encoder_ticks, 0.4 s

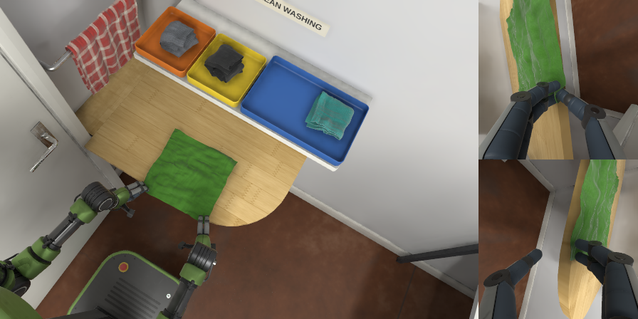R joints -4 -19 115 5 -85 -26, 451 -139 -13, 68 39 -62, 53 31 79, 50, tips 0 -34 146, 12 33 146, -12 33 147. L joints -11 -21 121 2 -88 -9, 445 128 12, 74 -28 -61, -58 21 -79, 0, tips 0 4 146, 12 -5 147, -12 -5 148. Torso joints 608. Base. Camera 246 -245 1284, 37 9 -93, 50 -86 11
2004,1828,3359,2104,1080,1752,50,0,-34,146,12,33,146,-12,33,147,1924,1808,3420,2074,1052,1944,0,0,4,146,12,-5,147,-12,-5,148,608,0,0,2048

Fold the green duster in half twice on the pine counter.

2003,1825,3379,2104,1063,1755,50,0,-34,146,12,34,146,-12,33,147,1924,1805,3423,2074,1053,1944,0,0,-15,136,12,10,140,-12,12,140,608,0,0,2048
